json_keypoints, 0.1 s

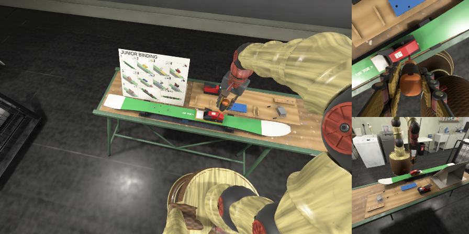R 459 23 247, -2 -1 -100, -49 -87 2, 31. Base. Camera 38 201 870, 46 6 -89, 14 -99 0
{"arm": {"points": [461.5, 24.7, 366.9, 471.4, 45.3, 246.4, 446.4, 0.7, 247.6]}, "base": [0.0, 0.0, 0.000]}

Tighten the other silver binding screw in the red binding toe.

{"arm": {"points": [460.7, 23.2, 364.4, 474.7, 33.4, 243.8, 440.1, 10.0, 245.1]}, "base": [-0.2, 0.2, 0.000]}
